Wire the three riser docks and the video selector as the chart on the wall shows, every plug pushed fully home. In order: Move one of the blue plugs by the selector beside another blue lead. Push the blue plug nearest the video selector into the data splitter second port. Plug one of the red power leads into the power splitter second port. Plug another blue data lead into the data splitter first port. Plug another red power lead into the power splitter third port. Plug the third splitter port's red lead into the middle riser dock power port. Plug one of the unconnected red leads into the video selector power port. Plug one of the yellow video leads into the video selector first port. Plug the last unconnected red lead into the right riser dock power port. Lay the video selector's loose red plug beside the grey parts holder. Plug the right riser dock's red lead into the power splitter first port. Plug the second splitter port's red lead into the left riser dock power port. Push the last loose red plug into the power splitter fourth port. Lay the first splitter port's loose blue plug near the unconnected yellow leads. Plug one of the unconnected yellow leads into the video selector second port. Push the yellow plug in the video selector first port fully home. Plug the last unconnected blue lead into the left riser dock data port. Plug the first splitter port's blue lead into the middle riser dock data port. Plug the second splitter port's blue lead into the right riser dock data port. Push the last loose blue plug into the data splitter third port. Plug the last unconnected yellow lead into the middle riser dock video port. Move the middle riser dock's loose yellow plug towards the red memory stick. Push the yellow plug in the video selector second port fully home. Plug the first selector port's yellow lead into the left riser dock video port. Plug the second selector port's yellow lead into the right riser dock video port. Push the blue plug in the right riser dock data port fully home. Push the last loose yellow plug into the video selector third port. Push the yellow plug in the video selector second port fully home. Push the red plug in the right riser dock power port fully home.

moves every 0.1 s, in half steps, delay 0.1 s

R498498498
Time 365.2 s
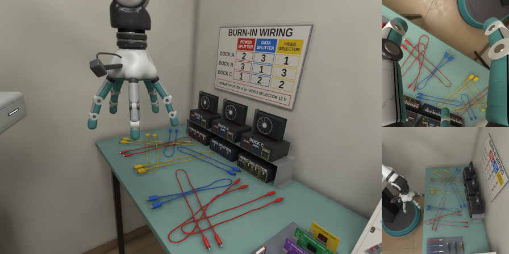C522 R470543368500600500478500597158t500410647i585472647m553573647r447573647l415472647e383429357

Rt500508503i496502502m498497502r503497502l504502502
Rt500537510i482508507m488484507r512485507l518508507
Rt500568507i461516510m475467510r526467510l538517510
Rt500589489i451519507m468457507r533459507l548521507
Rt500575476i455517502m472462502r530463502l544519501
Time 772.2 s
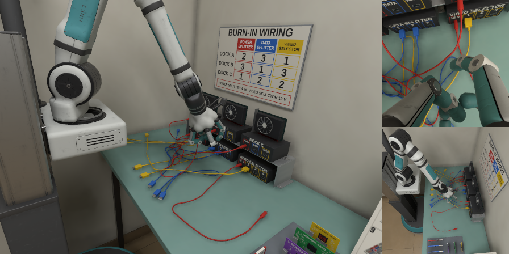C522 R528588435540585533466548419039t500528600i524493646m516522608r484522609l477492646e448449411

R551518390495486492500
R549522390495488492500
R550526392497488492500
R548532394497488492500
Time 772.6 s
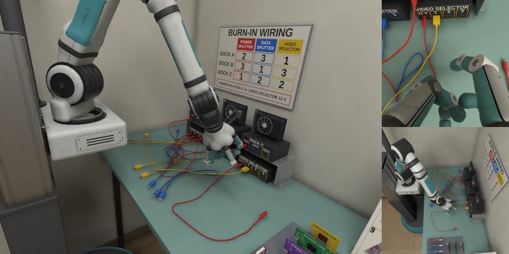C522 R539593411541584536478548415039t500528600i524493646m516522608r484522609l477492646e460454400

R544538394498488494500
R540546397498490494500
R536554401498492494500
R531558411498494494500
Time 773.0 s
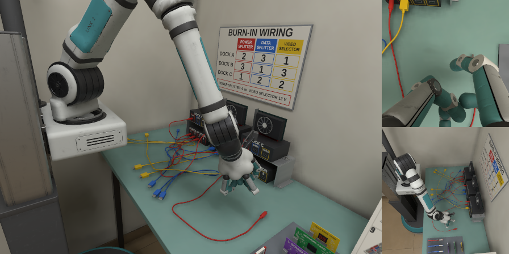C522 R548603389542582538487547413039t500528600i524493646m516522608r484522609l477492646e472466386

R526556422498494496500
R517544440
R511530459498498498500
R504514480
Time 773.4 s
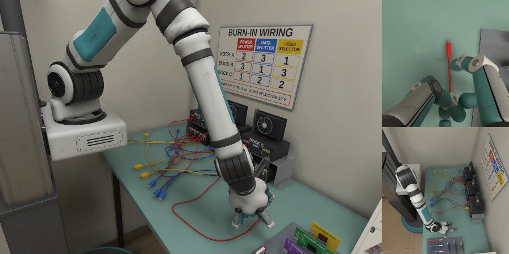C522 R553614375542582539491547412039t500528600i524493646m516522608r484522609l477492646e479476376

hold
hold
hold
hold
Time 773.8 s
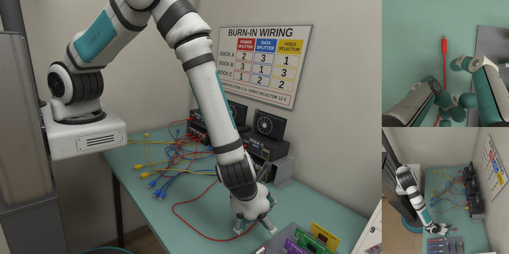C522 R553614374542582539491546412039t500528600i524493646m516522608r484522609l477492646e479477376

R498498502
R498498504
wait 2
Rt500499509i499500495l501501496
Rt500485535i499500474l501500474
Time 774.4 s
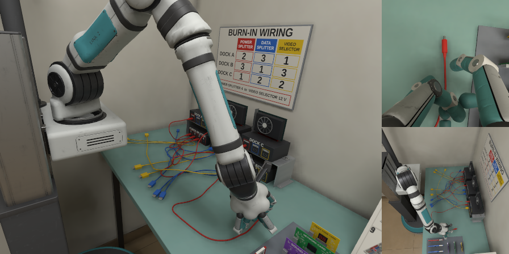C522 R553614374542582539491546412039t500528600i523493646m516522608r484522609l477492646e479477376

Rt500473543i500500465l500500465
Rt500477531i505498472l495498472
Rt500487513i505498486l494498489
Rt500495504i504499495l495499497
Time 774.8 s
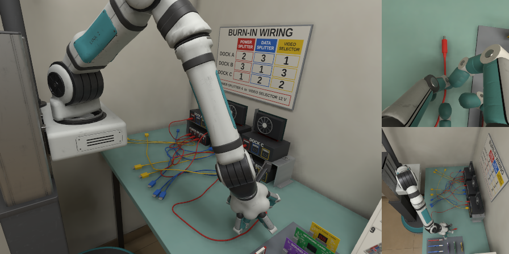C522 R553614374542582539491546412023t500504644i523493611m516522608r484522609l477493611e479476376

Rt500497502l498499497
hold
hold
Rt500499499i494502502
Rt500483505i492502503
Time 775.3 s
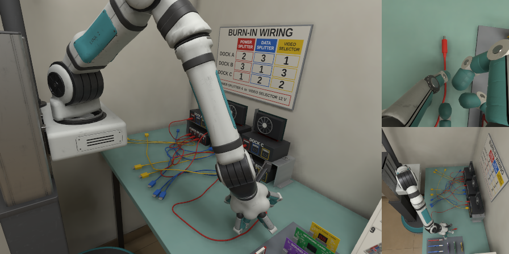C522 R553614374542582539491546412020t500500646i524492609m516522608r484522609l475491608e479477376

Ri492502502
Rt500482504i492503502
Rt500482502i492503502
Rt500482502i493502502
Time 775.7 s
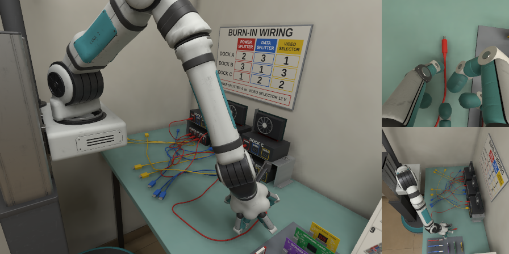C522 R553614374542582539491546412035t500478652i514496613m516522608r484522609l475491608e479477376

Rt500482500i496501504
Rt500490499i499500505
Rt500497498i500500506
Rt500504497i501500506
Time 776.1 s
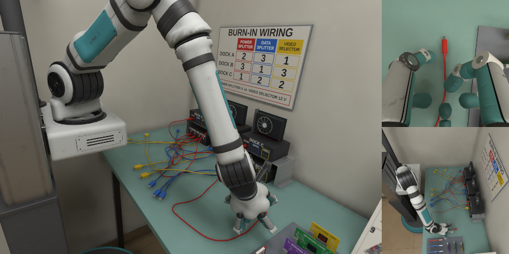C522 R553614374542582539491546412046t500462651i511496618m516522608r484522609l475491608e479477376

Rt500506496i502500506
Rt500507496i502499506
Rt500506496i502499506r505493503
Rt500503498i503499506
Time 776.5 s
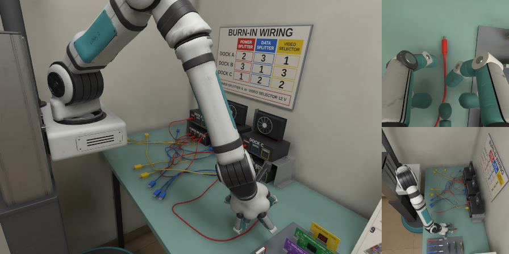C522 R553614374542582539491546412039t500470646i513496626m516522608r485521610l475491608e479477376

Ri503499506r505493503
Ri503499506r505493502
Ri504499506r505493502
Ri504499506r506493501
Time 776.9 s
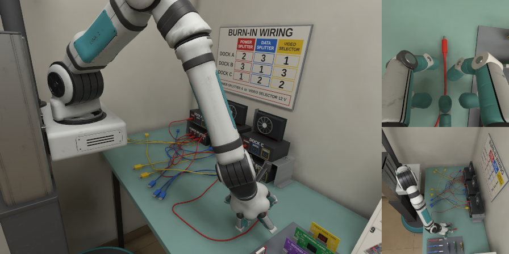C522 R553614374542582539491546412031t500471646i517494634m516522608r491512614l475491608e479477376

Ri504499506r506493501
Ri504498505r506493500
Ri505498505r505493500
Ri505498505r505492499
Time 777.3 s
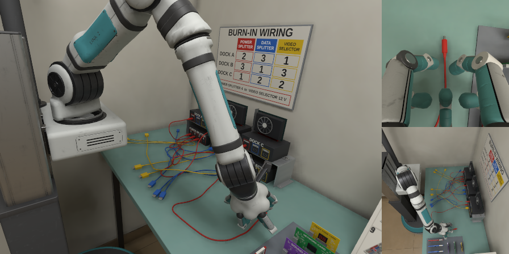C522 R553614374542582539491546412024t500471646i523492641m516522608r498503615l475491608e479477376

Ri505499505r505492496
Ri505499504r506492494
Rr506493492
Rr505493491
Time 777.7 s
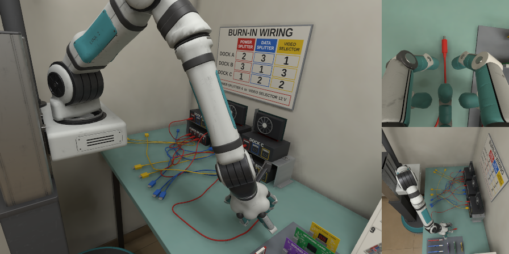C522 R553614374542582539491546412027t500471646i529491646m516522608r505494610l475491608e479477376

Rr505493491
Rr505493490
Rr504494490
Rr503495492
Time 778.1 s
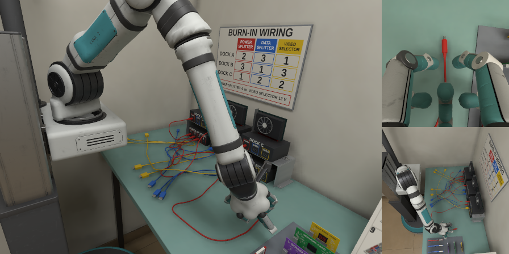C522 R553614374542582539491546412033t500471646i529491647m516522608r510486598l475491608e479477376

hold
hold
hold
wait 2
R511514513
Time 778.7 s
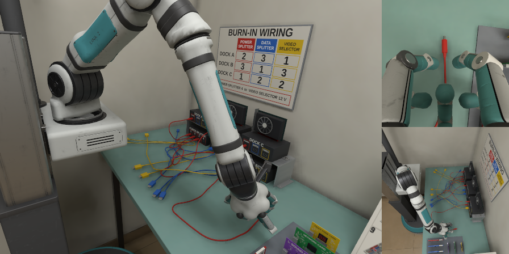C522 R553614374542582539491546412035t500471646i529491647m516522608r512483593l475491608e479477376

R524530526500498500500
R529536532
R526534530500498498500
R516530519
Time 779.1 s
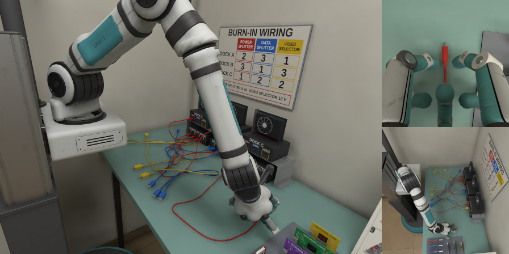C522 R558621380541582539492546412035t500471646i529491647m516522608r512483593l475491608e486483378

R502526506
R498518500
R498510500
R498502500
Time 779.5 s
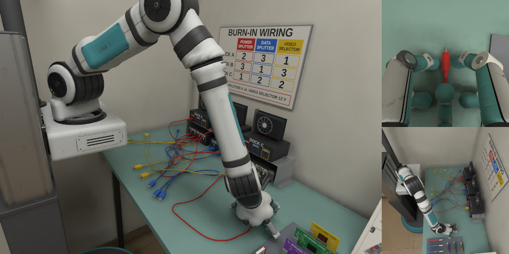C522 R560626381541582540493547412035t500471646i529491647m516522608r512483593l475491608e488487377

hold
hold
Rt500508504i493502501
Rt500516498i486504494
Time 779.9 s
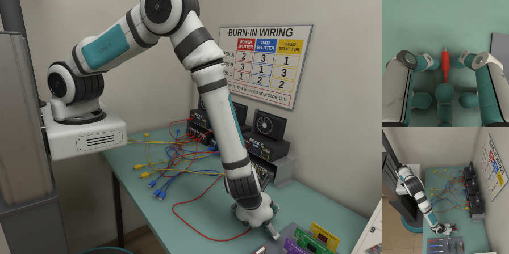C522 R560627381542582540493546412034t500473647i528491647m516522608r512483593l475491608e488487377

Rt500520494i484505493
Rt500526486i485505492
Rt500524486i485504491
Rt500519488i485500491
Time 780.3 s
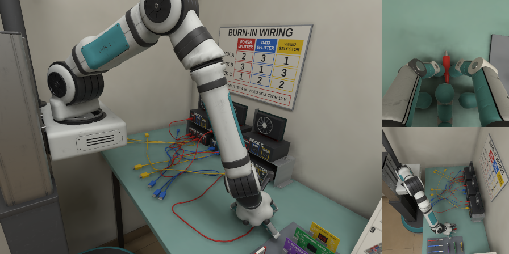C522 R560626382542582540493547412023t500489643i517501642m516522608r512483593l475491608e488486377

Rt500513491i485495492
Rt500511493i485493493
hold
hold
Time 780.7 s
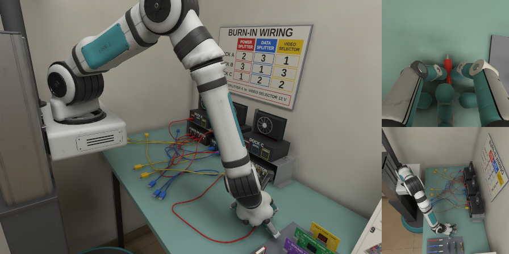C522 R560626382542582540493547412022t500491643i517502641m516522608r512483593l475491608e488486377

R498494498i485493492
R498484498
R498464498
R496454500
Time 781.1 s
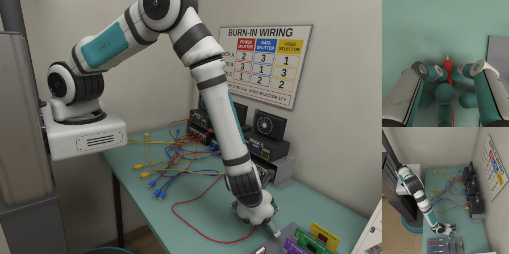C522 R560622381542582540493546412021t500492642i517503641m516522608r512483593l475491608e486484378

R496468502
R498488502
hold
hold
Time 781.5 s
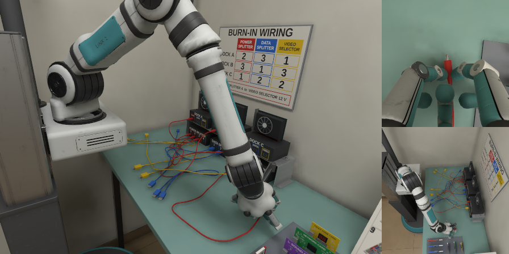C522 R560618381542582540493546412021t500493642i517503641m516522608r512483593l475491608e484481379

R498468500496500504500
R494438504491502511500
R484428527485504515500
R474432548480504522500
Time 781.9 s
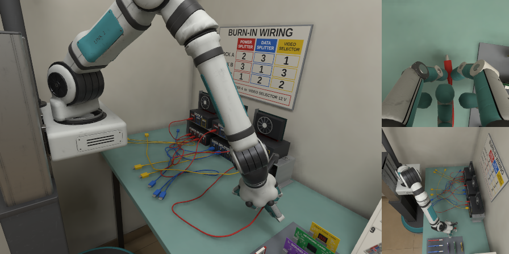C522 R558609383536587534488540409021t500493642i517503641m516522608r512483593l475491608e479472385

R463442567480506522500
R449460588481506520500
R438474601487506515500
R436478603493506511500
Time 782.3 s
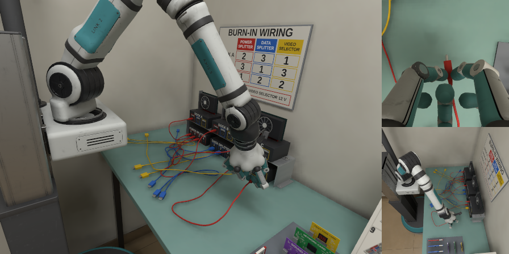C522 R548600401524595520480526405021t500493642i517503641m516522608r512483593l475491608e470460400

R434478602496506506500
R434478602498504502500
R434480602500504502500
R434482600500506502500
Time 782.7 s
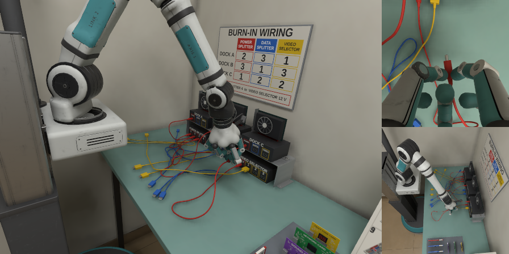C522 R534595424523596517475523406021t500493642i517503641m516522608r512483593l475491608e459453411

R434484600504508498500
R432488600511508493500
R430490598513508493500
R430494598511508491500
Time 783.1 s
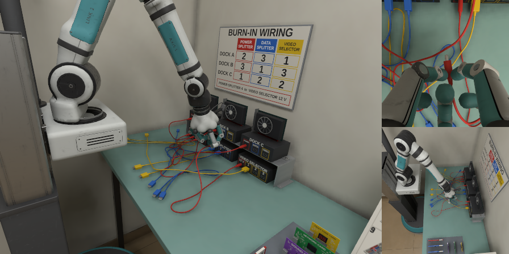C522 R519593446527594520471528409021t500493642i517503641m516522608r512483593l475491608e448449417

R432496600509506491500
R432500598507502493500
R437506593506500496500
R449512586504500496500
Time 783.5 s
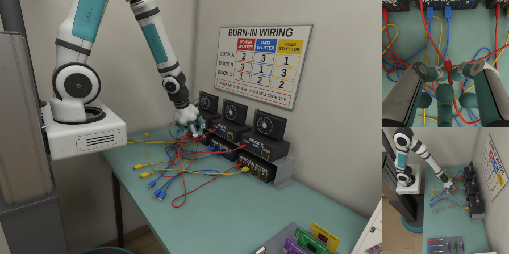C522 R504594468534591523470534411021t500493642i517503641m516522608r512483593l475491608e442448425

R460518581504502496500
R473536586504506496500
R485556589502510496500
R500558572502508494500
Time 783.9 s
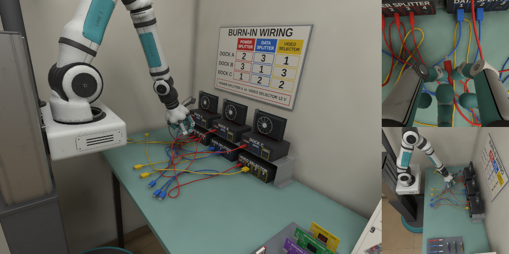C522 R498603487538590522467535413021t500493642i517503641m516522608r512483593l475491608e446454440

R512548547505504490500
R517542535509502487500
R517540535511500487500
R531546542507502489500
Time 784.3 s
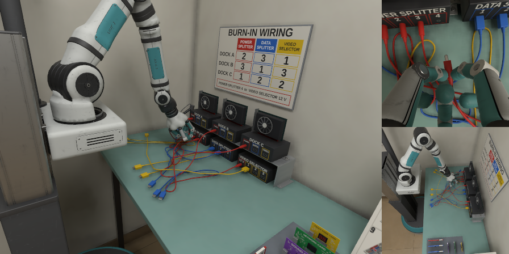C522 R502613497546585525468542415021t500493642i517503641m516522608r512483593l475491608e453464454

R548550546506502494500
R547540538504502498500
R536526523
R519512511
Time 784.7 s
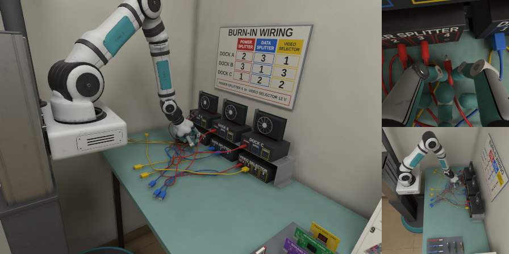C522 R511622506548583526468545416021t500493642i517503641m516522608r512483593l475491608e460474462

R506502502500500498500
hold
hold
hold
hold
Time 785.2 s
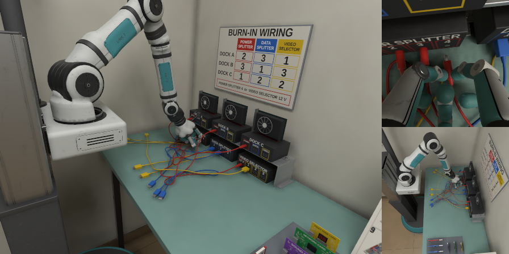C522 R512623506549583526468545416021t500493642i518503641m516522608r512483593l475491608e460475462

R500498496
R502498494
hold
hold
hold
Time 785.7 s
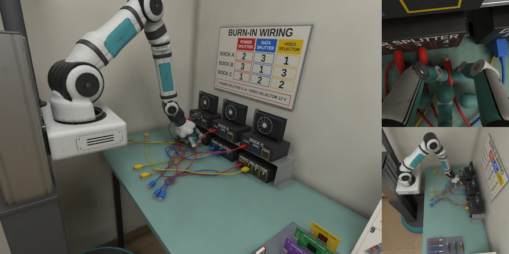C522 R512623506549583526468545416021t500493642i517503641m516522608r512483593l475491608e460475462

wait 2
R504500504500510500500
R511504509502518500500
R511502509502514500500
R510500505
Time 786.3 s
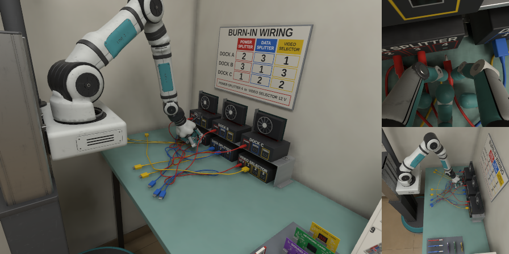C522 R514624507551583522462545420021t500493642i517503641m516522608r512483593l475491608e460476464

R508498503500500500500
R508498503
hold
R504496502
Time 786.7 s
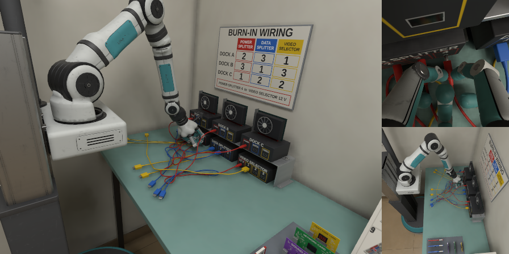C522 R516624508551583522461545420020t500494641i517504641m516522608r512483593l475491608e461477464

R504494502502500498500
R506494502
R504496502502500498500
hold
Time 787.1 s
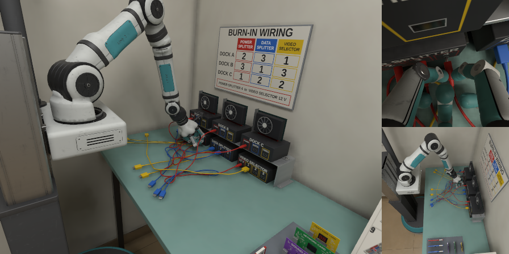C522 R516623509552583522461546420019t500495641i518505640m516522608r512483593l475491608e461477464

hold
R504496502504500496500
R504494504505500492500
R504494506505500492500
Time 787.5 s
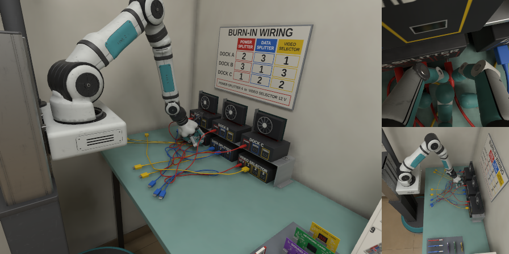C522 R516623509553581523462548421019t500496640i518505640m516522608r512483593l475491608e461478465

R506496506507500491500
R506496506507500491500
R506496506507500489500i484488494
R508496505507500489500
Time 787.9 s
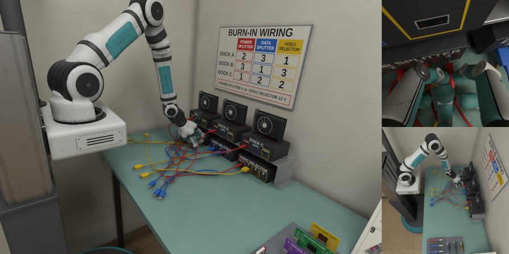C522 R517623510558577526465553423018t500497639i518507639m516522608r512483593l475491608e461479466

R508496505505500492500t500504497
R506494502504500494500
R502494498
R502494498
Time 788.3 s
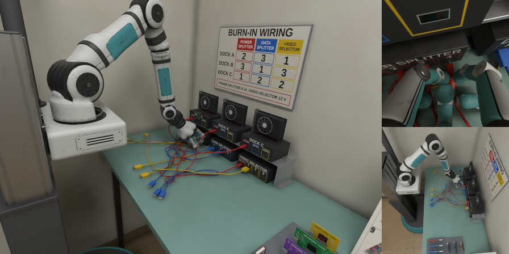C522 R517623510561574528467556424018t500497639i518507639m516522608r512483593l475491608e461480467

hold
hold
Rt500479511i507498499
Rt500482506i505492500
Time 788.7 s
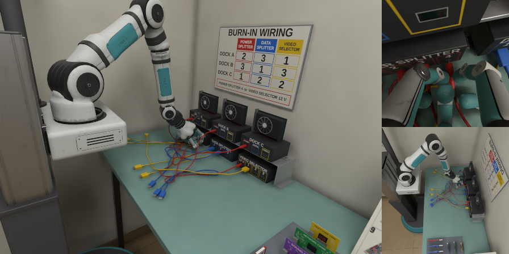C522 R517623510561574528467556424020t500494641i518506639m516522608r512483593l475491608e461480467

R502496500t500486502i504488500
Rt500486501i505491499
Rt500486500i508497500
Rt500486500i511500501
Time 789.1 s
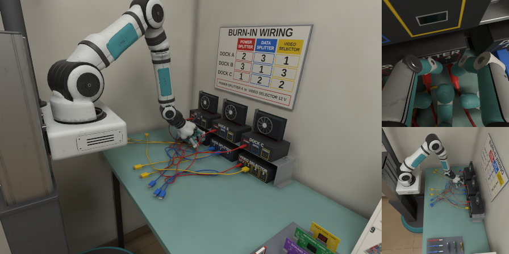C522 R517623509561574528467556424032t500476645i525495638m516522608r512483593l475491608e461480467

Rt500487499i513500502
R504496502502500500500t500492500
hold
Rt500495502
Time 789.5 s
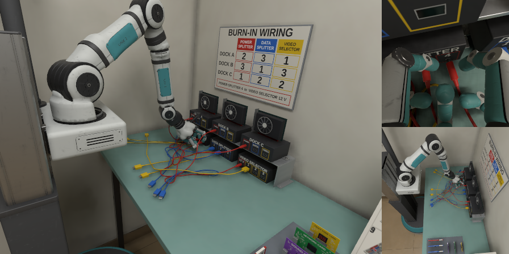C522 R516623509561573529468557424036t500471642i538495640m516522608r512483593l475491608e461480467

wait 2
R496486494500502502500
R489474489502506506500
R487468483505514518500t500496501
R486468477508522527500i499498502
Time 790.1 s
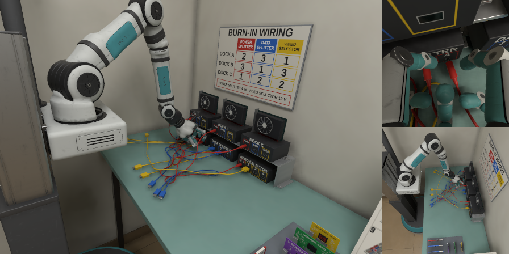C522 R515620508560575528464557426039t500466644i538495640m516522608r512483593l475491608e459475463

R492470479512526529500i496497503
R494472480512526529500i493497503
R497476482512522527500i495497503
R499478484512518523500i498498503
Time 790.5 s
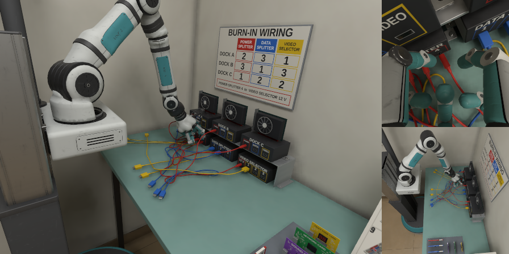C522 R513614504548584525439552440040t500465644i533492643m516522608r512483593l475491608e457467455

R499484486511514517500i500498503
R499488490509508511500
R499494492502504506500
R500496496
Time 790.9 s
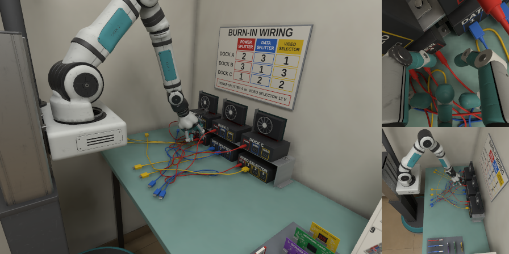C522 R512611502540587528428549450040t500465644i533490647m516522608r512483593l475491608e457465451

hold
hold
Rt500507503i495501490r494509507
Rt500524505i492502466r481527515
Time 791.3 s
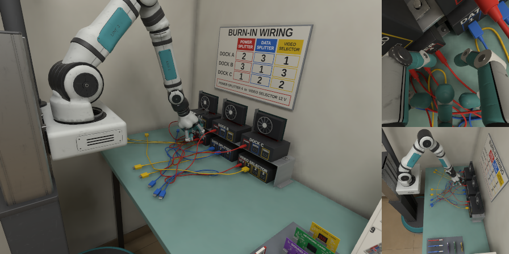C522 R512611502540588527428548450039t500465644i532490646m516522608r512483594l475491608e457465451

Rt500532502i495502468r474537514
Rt500525499i500500475r480527509
Rr488516503
Rt500505498
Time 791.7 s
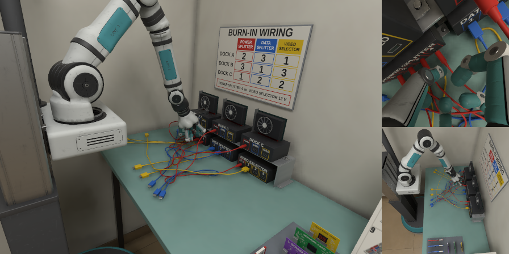C522 R512611502540588527428548450019t500496648i525492611m516522608r488517608l475491608e457465452

Rt500503499i501500499r497504500
Rr499502500
hold
Rt500507493i493502502l506503502
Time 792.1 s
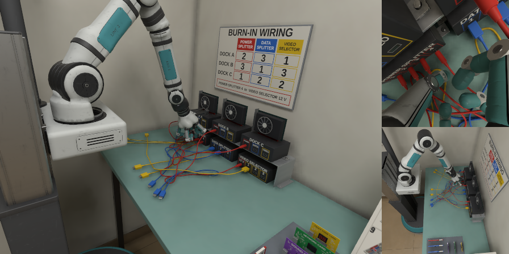C522 R512611502540588527428548450020t500500646i526492608m516522608r484522608l475491608e457465452

Rt500518484
Rt500517483i493502502l506502502
Rt500514482i493502502l507502502
Rt500509483i493502502l507502502
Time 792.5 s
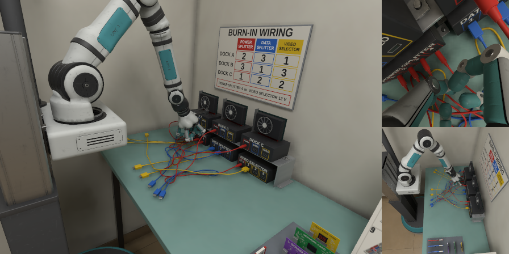C522 R512611502540588527428548450033t500520627i518494612m516522608r484522608l482494611e457465452

Rt500507483i493502501l507502501
Rt500505483i493502501l507502501
Rt500503484i493502501l507502501
Ri493502501l507502501
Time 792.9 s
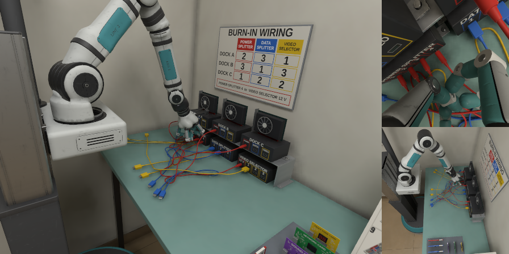C522 R512611502540588527428548450038t500527605i511496615m516522608r484522608l488496614e457465452

Ri493502500l507502501
Ri493502500l507502500
Ri493502500l507502500
Rt500500501i493502500l507502500
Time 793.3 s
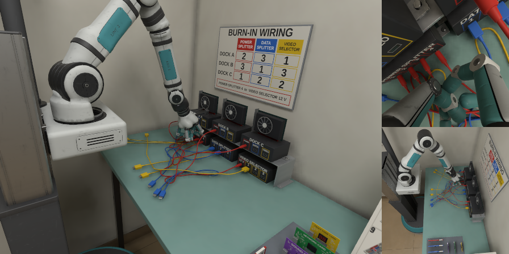C522 R512611502540588527428548450039t500528600i507499620m516522608r484522608l492498618e457465452

Ri492502500l508502500
Ri494500501l506501501
Ri496500502l505500501
Ri497499503l504500502
Ri498499503l503500503
Ri498499503l502500503
